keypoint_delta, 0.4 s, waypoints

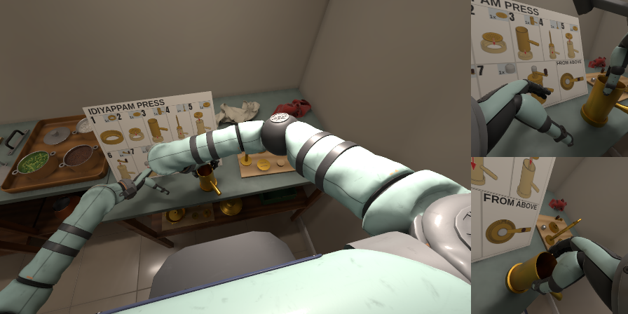R -103 551 315, 0 100 -1, 81 1 59, 50, tips 13 8 105, 20 70 105, 5 71 105. L -240 585 295, 76 64 9, 11 0 -99, 81, tips 13 7 104, 20 -86 105, 5 -86 105. Base. Head -13 54. Camera 662, 1 83 56, 100 -1 0

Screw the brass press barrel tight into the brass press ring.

R500504500509501514491501485t501520497i499489499m500489498 L500500500501499499501499499t500500500i500500500m500500500 B500500500
